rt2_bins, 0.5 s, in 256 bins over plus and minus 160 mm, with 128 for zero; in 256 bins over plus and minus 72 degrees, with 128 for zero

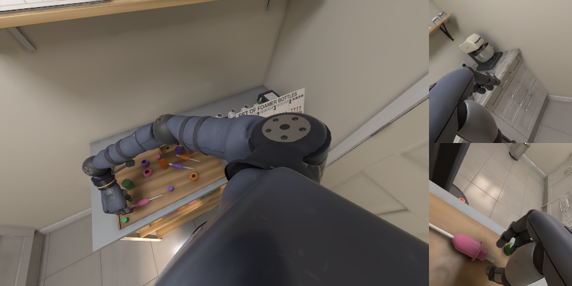R 461 46 51, -1 0 -100, -87 49 1, 16, tips 15 25 125, 15 69 126, 6 44 74, -10 40 66, -22 39 60. L 429 420 386, 32 11 -94, -88 -32 -34, 96, tips 15 12 123, 21 -106 124, 4 -106 125, -13 -107 122, -28 -104 102. Base. Head -54 55. Camera 93 -58 704, 34 -46 -82, -81 -59 0

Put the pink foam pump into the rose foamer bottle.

0 128 128 116 127 128 128 250 128 135 128 129 119 128 128 128 128 128 128 128 128 128 128 128 128 128 128 128 128 0 128 128 128 128 128 128 128 128 128 128 128 128 128 128 128 128 128 128 128 128
